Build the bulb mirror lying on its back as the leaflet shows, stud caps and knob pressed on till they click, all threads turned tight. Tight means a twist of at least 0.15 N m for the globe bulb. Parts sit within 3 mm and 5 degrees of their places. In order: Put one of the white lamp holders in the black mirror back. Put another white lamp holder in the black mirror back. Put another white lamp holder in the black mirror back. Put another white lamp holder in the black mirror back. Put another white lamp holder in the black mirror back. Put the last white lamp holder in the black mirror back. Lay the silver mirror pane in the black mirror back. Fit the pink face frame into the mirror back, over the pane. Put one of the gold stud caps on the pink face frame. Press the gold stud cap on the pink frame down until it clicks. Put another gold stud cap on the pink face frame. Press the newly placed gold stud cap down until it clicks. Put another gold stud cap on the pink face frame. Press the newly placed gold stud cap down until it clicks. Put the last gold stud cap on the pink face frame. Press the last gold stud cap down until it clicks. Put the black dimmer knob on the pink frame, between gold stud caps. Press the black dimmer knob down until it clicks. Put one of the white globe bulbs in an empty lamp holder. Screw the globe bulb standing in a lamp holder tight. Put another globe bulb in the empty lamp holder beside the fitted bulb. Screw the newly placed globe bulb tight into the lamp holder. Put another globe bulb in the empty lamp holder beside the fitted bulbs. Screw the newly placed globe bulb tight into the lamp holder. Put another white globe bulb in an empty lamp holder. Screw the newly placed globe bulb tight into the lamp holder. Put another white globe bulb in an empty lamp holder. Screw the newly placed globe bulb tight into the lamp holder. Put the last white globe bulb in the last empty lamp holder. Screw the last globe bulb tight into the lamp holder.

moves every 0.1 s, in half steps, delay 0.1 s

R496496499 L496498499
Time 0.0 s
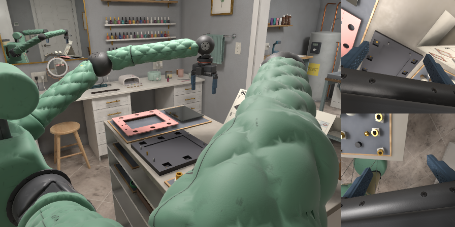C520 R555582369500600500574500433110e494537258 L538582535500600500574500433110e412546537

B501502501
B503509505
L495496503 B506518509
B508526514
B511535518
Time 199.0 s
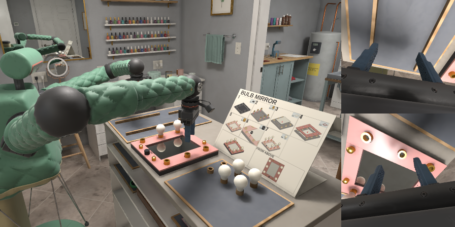C520 R521614468499600501472501404060e435551374 L453611572500600500553500415078e390579679

R562502413499472497500
R562502413498472499500
R562500411498472499500
R562502413498474499500
R552508424501478498500
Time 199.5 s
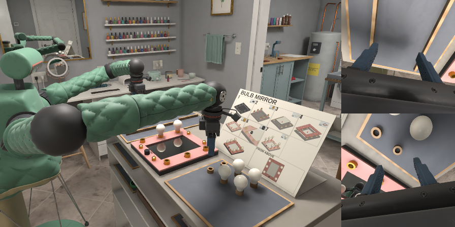C520 R538615444499600500497500400060e435557370 L453611572500600500553500415078e390579679

R539512443501482498500
R521510467498488499500
R508502488
hold
hold
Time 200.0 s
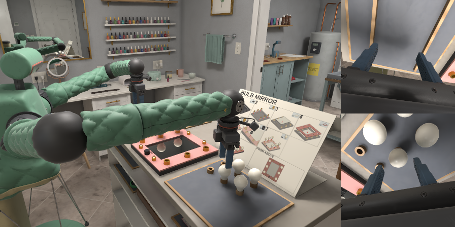C520 R546618433499600500509500400060e435559370 L453611572500600500553500415078e390579679

hold
hold
R496516501
R496534501
R496544499e515522505
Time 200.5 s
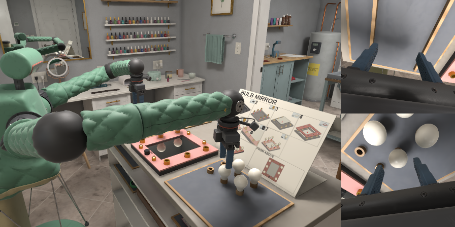C520 R546621433500600500509500400060e436561369 L453611572500600500553500415078e390579679

R497542501
R496538501
R496530501501500498478
R497514501
R497502501
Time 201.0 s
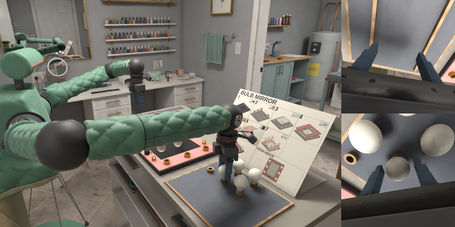C520 R546632433500600500509500400045e436565368 L453611572500600500553500415078e390579679

hold
R496492501
R495472503
R489454509
R462456532
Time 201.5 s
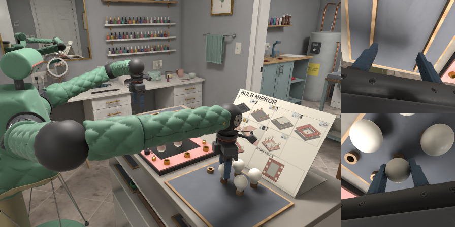C520 R545627433500600500509500400043e436563368 L453611572500600500553500415078e390579679

R433470556500492500500
R419482568500454500500
R420488566499412502500e501508496
R420492566499390502500e505514497
R422494567499384502500
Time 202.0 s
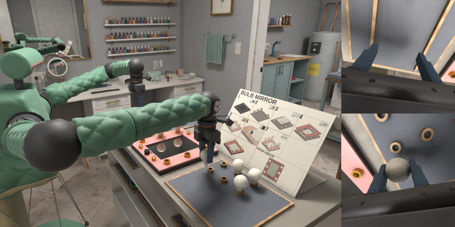C520 R527623450501600500558499419043e432564365 L453611572500600500553500415078e390579679

R422492567499386502500
R419490568500386500500
R420492566502386501500e511502510
R420492566501384503500e517502514
R422492565499386502500e519494519
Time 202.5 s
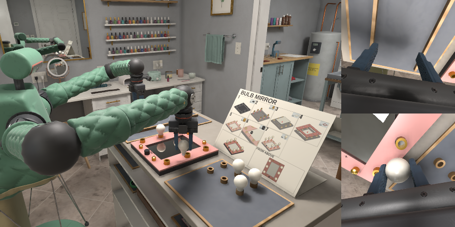C520 R507622467500600500600500509043e432564365 L453611572500600500553500415078e390579679

R421490569500384500500e520486523
R422492567500388500500e522490524
R422492565502388501500e521488526
R422492567501384503500e526484531
R422490567499384502500e530482537
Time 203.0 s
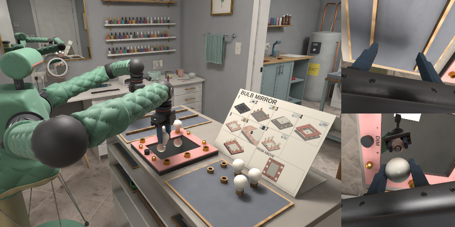C520 R487621485500600500541500591043e436561370 L453611572500600500553500415078e390579679

R421490569500384500500e531482540
R423492568502386501500e531484540
R424494566502384501500e534484545
R431498558500386500500e534488545
R448508542500386500500e531502533
